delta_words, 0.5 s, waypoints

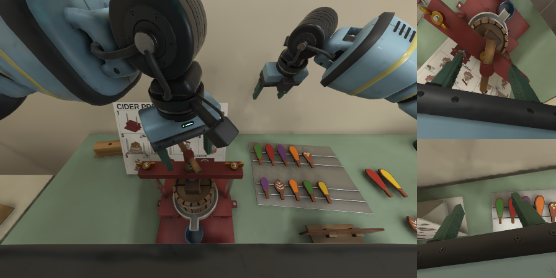R 210 259 444, -3 91 41, 100 0 7, 80. L -41 237 168, 0 100 1, -88 0 -47, 76. Base. Head 0 48. Camera 551, 0 74 67, 100 0 0

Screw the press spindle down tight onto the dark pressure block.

L right 8 away 43 ccw 3
